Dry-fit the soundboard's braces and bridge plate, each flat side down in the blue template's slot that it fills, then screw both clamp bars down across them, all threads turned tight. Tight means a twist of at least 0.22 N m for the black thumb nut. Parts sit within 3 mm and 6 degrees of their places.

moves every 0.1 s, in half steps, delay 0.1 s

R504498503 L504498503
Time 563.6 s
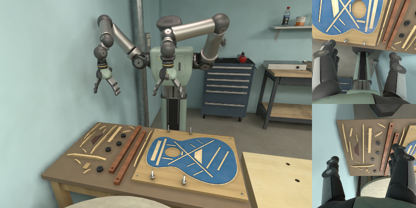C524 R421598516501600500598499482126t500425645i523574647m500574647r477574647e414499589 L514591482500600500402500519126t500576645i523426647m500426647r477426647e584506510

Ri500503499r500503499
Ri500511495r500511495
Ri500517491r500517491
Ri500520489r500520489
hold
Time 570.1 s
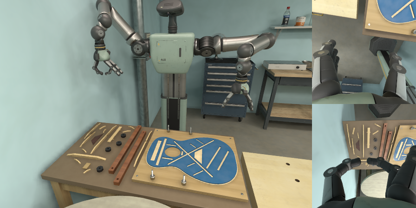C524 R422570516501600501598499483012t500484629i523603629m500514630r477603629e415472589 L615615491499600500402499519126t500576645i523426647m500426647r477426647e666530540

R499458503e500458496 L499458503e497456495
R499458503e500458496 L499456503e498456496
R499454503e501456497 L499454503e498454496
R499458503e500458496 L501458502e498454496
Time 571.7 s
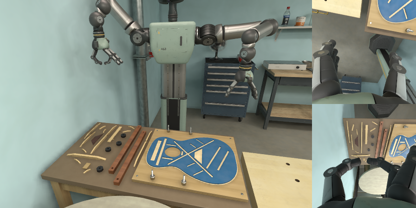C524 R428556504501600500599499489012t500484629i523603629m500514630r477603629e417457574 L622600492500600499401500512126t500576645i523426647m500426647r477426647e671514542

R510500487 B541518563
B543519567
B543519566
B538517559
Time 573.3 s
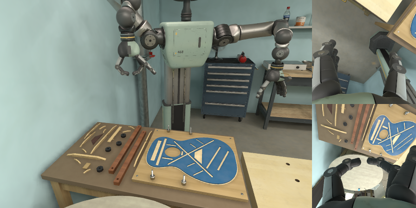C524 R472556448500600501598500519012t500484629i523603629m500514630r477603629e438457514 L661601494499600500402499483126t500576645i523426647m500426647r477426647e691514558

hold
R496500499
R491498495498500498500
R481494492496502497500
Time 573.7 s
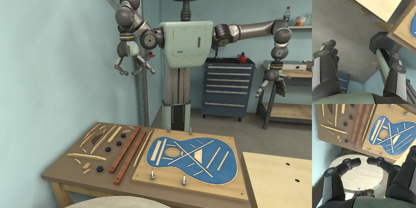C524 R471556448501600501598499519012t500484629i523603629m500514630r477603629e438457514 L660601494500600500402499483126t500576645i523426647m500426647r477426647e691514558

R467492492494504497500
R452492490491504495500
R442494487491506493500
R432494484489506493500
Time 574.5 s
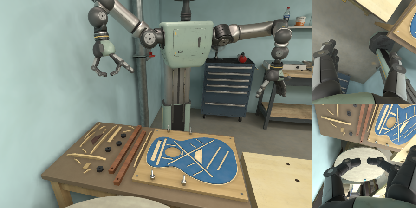C524 R447555441510599486599491512012t500484629i523603629m500514630r477603629e425466524 L661601494499600500402499483126t500576645i523426647m500426647r477426647e691514558

R399532501487506494500e454554534
R398546505487504494500e451564530
R405560510489502493500e453570524
R413574511491500495500e458574515
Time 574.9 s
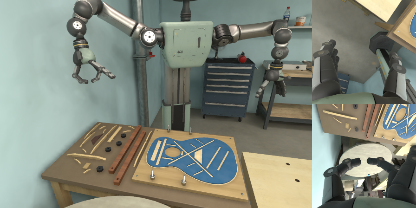C524 R423565441517596476598485510012t500484629i523603629m500514630r477603629e413481534 L660600494499600500402499483126t500576645i523426647m500426647r477426647e691514558

R423590514496498497500e461582509
R436600516498494498500e466584502
R450606516498490498500e471582496
R466612514500488500500e476582489
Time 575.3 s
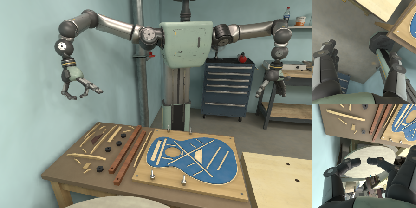C524 R409584443520594474598483514012t500484629i523603629m500514630r477603629e407495535 L660601494499600500402499483126t500576645i523426647m500426647r477426647e691515558

R477616513502484502500e483582476
R489618509504478503500e488580467
R499610506505476507500e494570465
R506604503505474509500e499566458
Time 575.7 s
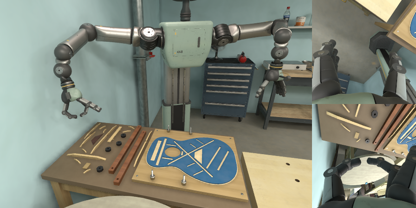C524 R405612445523595480594484529012t500484629i523603629m500514630r477603629e402516529 L660600494500600500402500483126t500576645i523426647m500426647r477426647e691514558

R508594501505472509500e504556453
R510582499505470511500e508544451
R510572497506468513500
R507562495506468513500
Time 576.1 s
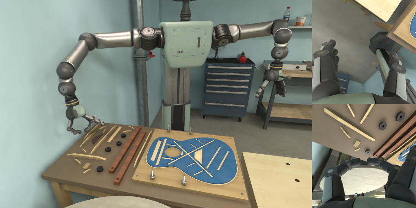C524 R407629444519597488588488547012t500484629i523603629m500514630r477603629e403524521 L660601494500600500402500483126t500576645i523426647m500426647r477426647e691514558

R503550492506470513500e516528450 Le498498498
R500538488506470513500e516518448
R498526484504472514500e516510452
R493520489504476516500e515508462
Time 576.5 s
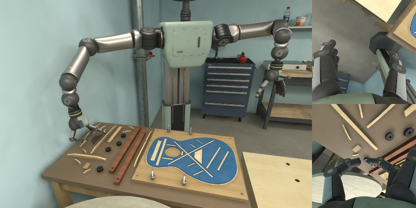C524 R407640441512599496575494566012t500484629i523603629m500514630r477603629e407530510 L660601494500600500402500483126t500576645i523426647m500426647r477426647e691515558

R491514489504478514500e516506466
R491508491503480512500e514504468
R493504491501486510500e511498474
R495502495501490508500e508502481
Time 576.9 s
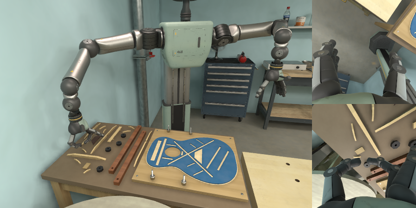C524 R405643439503600499564498577012t500484629i523603629m500514630r477603629e410531503 L660601494500600500402500483126t500576645i523426647m500426647r477426647e691515558

R498500496501492506500
R498498500
hold
hold
R500498502
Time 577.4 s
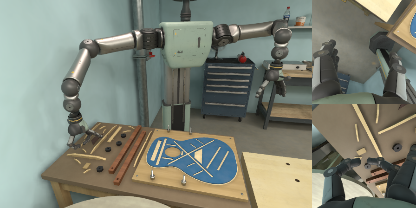C524 R404643438500600500561500580012t500484629i523603629m500514630r477603629e411531501 L660601494500600500402500483126t500576645i523426647m500426647r477426647e691515558

hold
R502498502
hold
R502498502
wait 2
R508498519500494500500t500499500m500501501
R519498538502488500500
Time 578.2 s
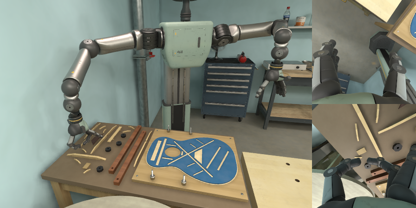C524 R404643438500600500560500580012t500484629i523603629m500514630r477603629e410531502 L660601494500600500402500483126t500576645i523426647m500426647r477426647e691515558

R532498560502482500500m500501500
R544498577502474498500
R551500588504470498500
R554500592506468497500
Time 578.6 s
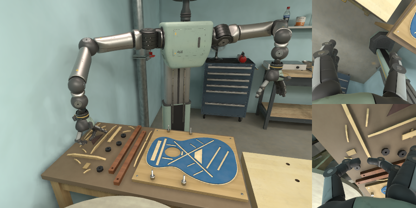C524 R410643449500600501549499587014t500483629i523603629m500515631r477603629e407529510 L660601494500600500402500483126t500576645i523426647m500426647r477426647e691515558

R554500592506468497500
R554500592504468498500
R552502590504468498500
R552508592506468497500
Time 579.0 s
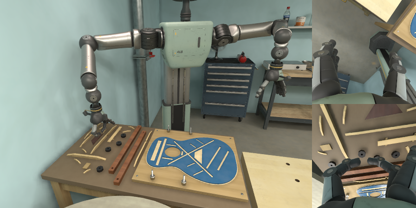C524 R422643469501600504527496596014t500483629i523603629m500515630r477603629e403527523 L660601494500600500402500483126t500576645i523426647m500426647r477426647e691515558

R551522588506468499500
R549536585506468499500
R546546579504468500500
R544550577504468500500
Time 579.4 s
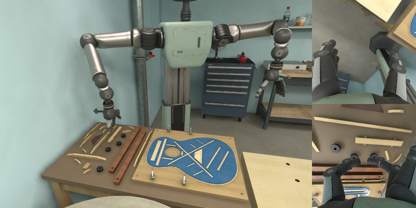C524 R433648488500600508503492600014t500483629i523603629m500515630r477603629e402526528 L660601494500600500402500483126t500576645i523426647m500426647r477426647e691515558

R541548571504470500500
R537544566504474500500
R529536557502478500500
R526530545502482500500
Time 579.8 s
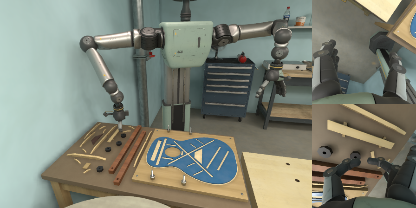C524 R442658503498599511481489598014t500483629i523603629m500515630r477603629e403529523 L660601494500600500402500483126t500576645i523426647m500426647r477426647e691515558

R520522534502488500500
R513514523500492500500
R506508513500496500500
hold
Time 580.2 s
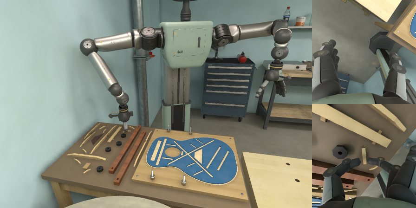C524 R446664511496599512471488595014t500483629i523603629m500515630r477603629e404532519 L660601494500600500402499483126t500576645i523426647m500426647r477426647e691515558

hold
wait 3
R498500500
hold
R500500500
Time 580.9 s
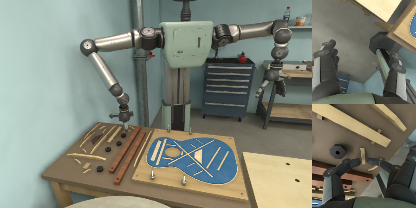C524 R446664511496599512471488595014t500483629i523603629m500515630r477603629e404532519 L660601494500600500402499483126t500576645i523426647m500426647r477426647e691515558

hold
hold
R502508502
R504518503
R504522503
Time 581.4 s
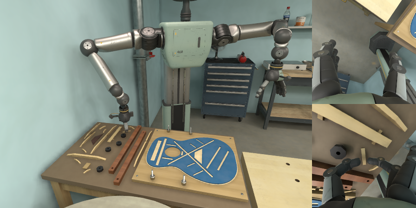C524 R446665511496599512471488595014t500483629i523603629m500515630r477603629e405533518 L660601494500600500402500483126t500576645i523426647m500426647r477426647e691515558

R502520504
R500512502498500500500
hold
R500498502
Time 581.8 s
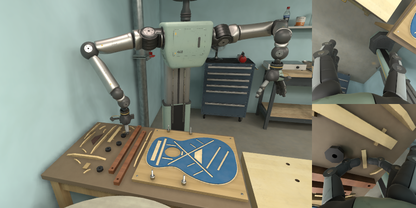C524 R447669511496599512471488595014t500483629i523603629m500515630r477603629e406536515 L660601494500600500402500483126t500576645i523426647m500426647r477426647e691515558

hold
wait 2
Rt500504500m500497500
Rt500505500m500495500
Rt500505500
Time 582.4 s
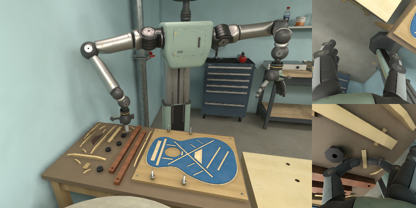C524 R447669511496599511471488595012t500484629i523603629m500514630r477603629e406536515 L660601494500600500402499483126t500576645i523426647m500426647r477426647e691515558

Rt500504500m500495500
Rt500504500m500495500
Rt500499500m500499500
Rt500501498i500498502m500497498r500498502
Rt500502497i500494505m500495496r500494505
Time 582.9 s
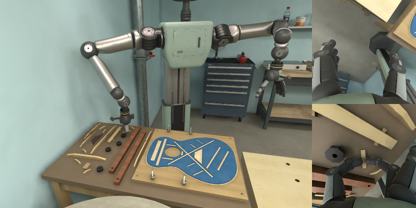C524 R447669511496599511471488595005t500488630i523603629m500510631r477603629e406536515 L660601494500600500402499483126t500576645i523426647m500426647r477426647e691515558

Rt500502498
Rt500503498i500494505m500495497r500494505
Rt500503499i500494505m500495498r500494505
Ri500494505r500494505
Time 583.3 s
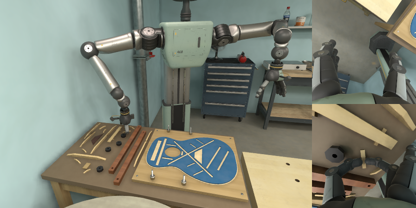C524 R447669511496599511471488595004t500487628i523597634m500510630r477597634e406536515 L660601494500600500402499483126t500576645i523426647m500426647r477426647e691515558

Ri500494504r500494504
Ri500497502r500497502
hold
R501500504i500498501r500498501
hold
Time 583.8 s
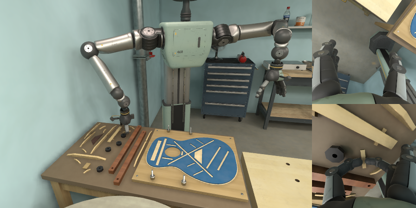C524 R447669511496599511471488595004t500488629i523591639m500510631r477591639e406536515 L660601494500600500402499483126t500576645i523426647m500426647r477426647e691515558

hold
Ri500497502r500497502
hold
R500498502
R502488498
R505476491
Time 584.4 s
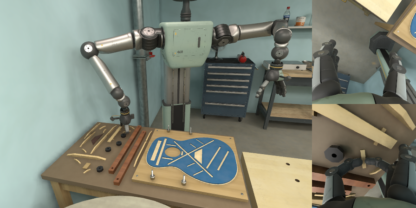C524 R447669512496599511471488595004t500488629i523586641m500510631r477586641e406536515 L660601494500600500402500483126t500576645i523426647m500426647r477426647e691515558

R516464480500504500500
R530460464500508500500
R547468444500512500500
R558484432500514500500
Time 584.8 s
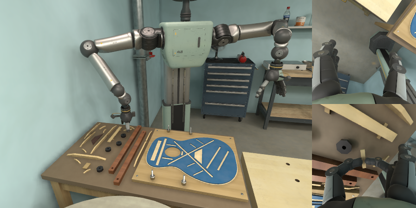C524 R452661505497599511475488596004t500488629i523586642m500509631r477586642e406535514 L660600494500600500402500483126t500576645i523426647m500426647r477426647e691515558

R565494421500514500500
R565498423500516500500
R565498421500516500500
R563498424500516500500
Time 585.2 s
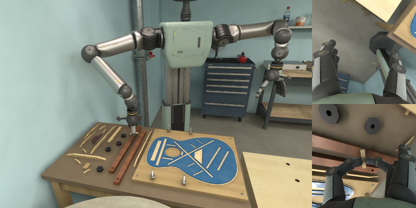C524 R464660491498599511484489598004t500488629i523586642m500509631r477586642e411540502 L661601494500600500402500483126t500576645i523426647m500426647r477426647e691515558

R563498426500516500500e553520427
R565500425500514500500
R565498421500514500500
R563498424500516500500
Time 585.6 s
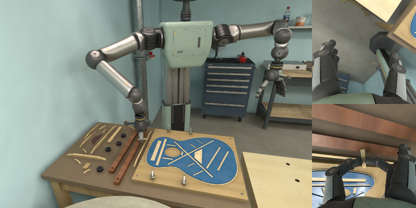C524 R480660472500599512497488599004t500488629i523586642m500509631r477586642e425546483 L660601494500600500402500483126t500576645i523426647m500426647r477426647e691515558

R563498424498516500500
R563500424498516500500
R563498426500516500500
R561498428500514500500
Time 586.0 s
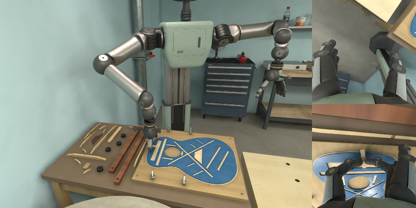C524 R492660457501599512508488599004t500488629i523586642m500509631r477586642e435548475 L661601494500600500402500483126t500576645i523426647m500426647r477426647e691515558

R558498430498514500500e569504457
R551498439498512500500
R542498448498510498500
R533498458500510500500
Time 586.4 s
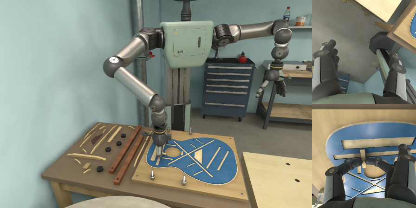C524 R505660441502599512518488598004t500488629i523586642m500509631r477586642e450550466 L661601494500600500402499483126t500576645i523426647m500426647r477426647e691515558

R526498468500506500500
R518498480498504500500
R507498491
R502498498
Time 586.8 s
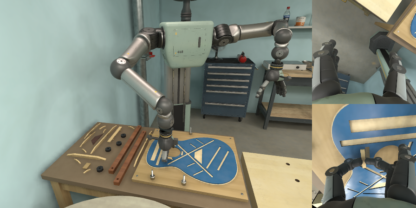C524 R511660434502599512523488597004t500488629i523586642m500509631r477586642e458551463 L661601494499600500402499483126t500576645i523426647m500426647r477426647e691515558

R498500500500500498500
R496500502
hold
hold
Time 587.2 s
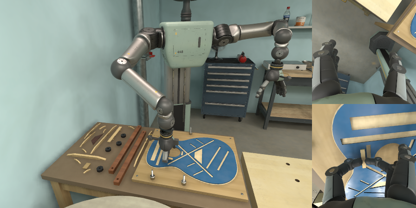C524 R512660433503599512523488596004t500488629i523586642m500509631r477586642e458551463 L661601494499600500402499483126t500576645i523426647m500426647r477426647e691515558

R499502508498500498500
R500504514498500496500
R500506518497500494500
R500506516
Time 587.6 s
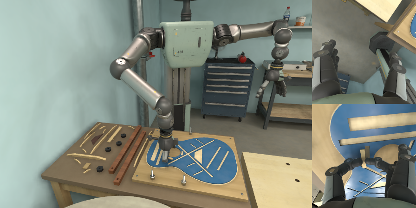C524 R512661435504599511523489597004t500488629i523586642m500509631r477586642e456551464 L661601494499600500402499483126t500576645i523426647m500426647r477426647e691515558

R500508514498498498500
R499508508
R499506506500500498500
R498502502
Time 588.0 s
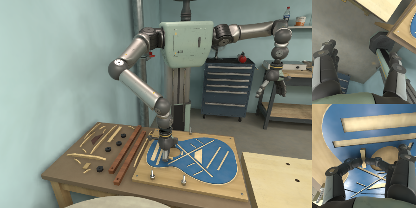C524 R512662437506599509522490597004t500488629i523586642m500509631r477586642e454552465 L661601494499600500402499483126t500576645i523426647m500426647r477426647e691515558

Rm500494497
hold
hold
hold
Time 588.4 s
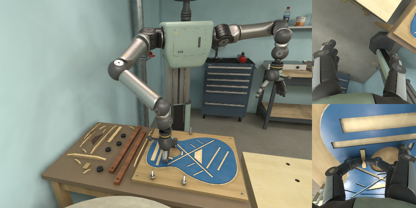C524 R512663437507599509523489597004t500487629i523586642m500509631r477586642e454553465 L661601494499600500402499483126t500576645i523426647m500426647r477426647e691515558

hold
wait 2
R498498502
hold
hold
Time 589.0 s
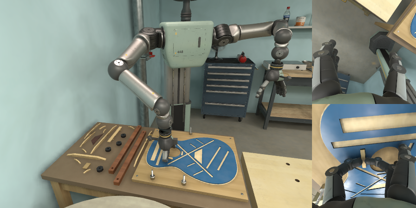C524 R512663437507599509523489597004t500487629i523586642m500509631r477586642e454553465 L661601494499600500402499483126t500576645i523426647m500426647r477426647e691515558

R498500502
R498502502
R498502502500500502500
hold
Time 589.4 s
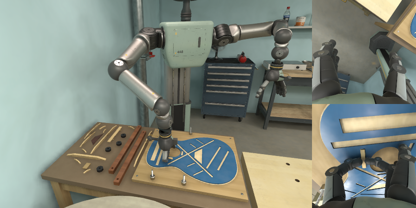C524 R512663437507599509523489597004t500487629i523586642m500509631r477586642e454553465 L661601494499600500402499483126t500576645i523426647m500426647r477426647e691515558

R496500501500500502500
R496500501501500504500
R496500502501500506500
hold
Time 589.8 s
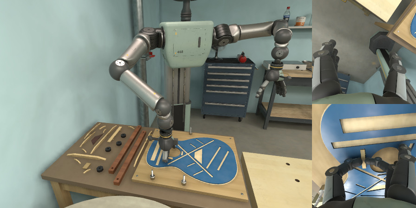C524 R512663437504599510523489597004t500487629i523586642m500509631r477586642e455553464 L661601494499600500402499483126t500576645i523426647m500426647r477426647e691515558

hold
hold
Rm500496498
Rt500501499m500499499
Rt500499500m500501500
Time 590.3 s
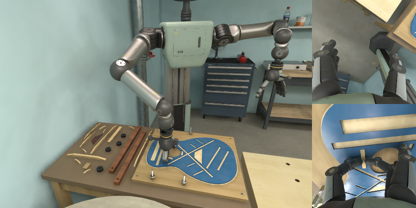C524 R512663437503599510523490597004t500487629i523586642m500509631r477586642e456553464 L661601494499600500402499483126t500576645i523426647m500426647r477426647e691515558

hold
Rt500498500m500501500
Rt500498500m500502500
Rt500496500m500504500
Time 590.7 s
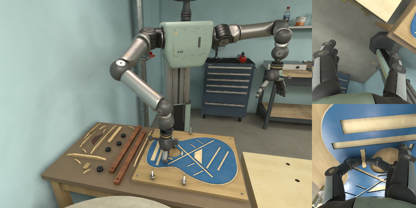C524 R512663437503599510523489597006t500486629i523586642m500510631r477586642e456553464 L661601494499600500402499483126t500576645i523426647m500426647r477426647e691515558

Rm500504500
hold
hold
hold
hold
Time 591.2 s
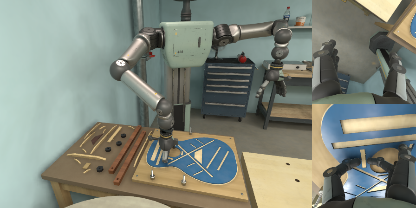C524 R512663437503599510523489597013t500483629i523586642m500514631r477586642e456553464 L661601494499600500402499483126t500576645i523426647m500426647r477426647e691515558

R494486501t500501500m500499500
R486474500
R465468496500494500500i500506496m500501500r500506496
R443470495500486500500i500510493m500501500r500510493
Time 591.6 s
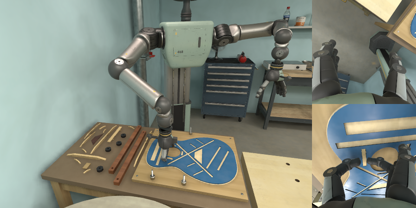C524 R510660437503599510522490597012t500484629i523586642m500513631r477586642e454551464 L661601494499600500402499483126t500576645i523426647m500426647r477426647e691515558

R420478490500478500500i500513490r500513490
R404490488502472500500i500510492r500511492
R395496485502470500500i500508494r500508494
R397498485500470500500i500505496r500505496
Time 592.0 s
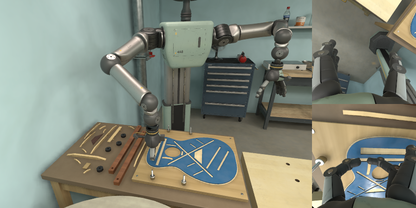C524 R492656434501599511505489599013t500484629i523598633m500514631r477599632e445546467 L661601494499600500402499483126t500576645i523426647m500426647r477426647e691515558

R398498487500468500500e470480514
R400498486500468500500e471478514
R400498486500470500500r500501499
R398498487500470500500
